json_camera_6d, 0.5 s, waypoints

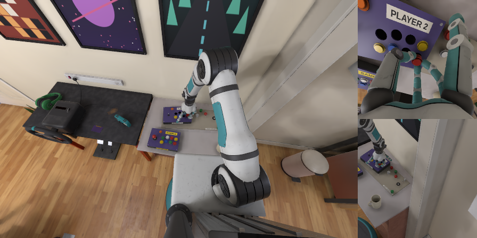R 67 -34 1047, 0 48 88, 84 48 -26, 20, tips 0 -18 146, 93 -30 144, 10 15 145, -11 15 146, -95 -31 143. Camera 971, 0 -48 -87
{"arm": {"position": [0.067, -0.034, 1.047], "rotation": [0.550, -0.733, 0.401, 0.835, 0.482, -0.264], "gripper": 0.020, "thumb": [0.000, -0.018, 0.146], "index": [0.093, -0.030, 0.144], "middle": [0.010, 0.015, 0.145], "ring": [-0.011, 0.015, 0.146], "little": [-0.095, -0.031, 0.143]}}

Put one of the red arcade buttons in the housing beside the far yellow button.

{"arm": {"position": [0.068, -0.028, 1.056], "rotation": [0.551, -0.732, 0.401, 0.835, 0.483, -0.264], "gripper": 0.021, "thumb": [0.000, -0.019, 0.146], "index": [0.093, -0.030, 0.144], "middle": [0.010, 0.016, 0.146], "ring": [-0.011, 0.016, 0.146], "little": [-0.096, -0.031, 0.143]}}
